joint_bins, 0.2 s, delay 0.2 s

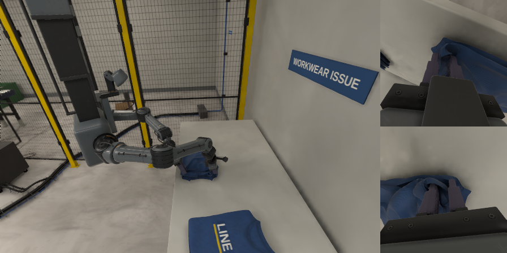R joints 108 55 -123 80 -53 10 -30, 617 -423 853, 33 11 -94, -48 -83 -27, 22. L joints 90 -22 -98 66 -54 -10 -29, 439 -318 851, 24 -45 -86, 48 83 -30, 22. Torso joints 299. Base. Camera 52 -1147 1713, 41 76 -49, 87 -50 -5

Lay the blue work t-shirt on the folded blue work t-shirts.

130 125 125 127 119 124 126 60 123 130 131 128 136 130 127 61 128 128 128 128
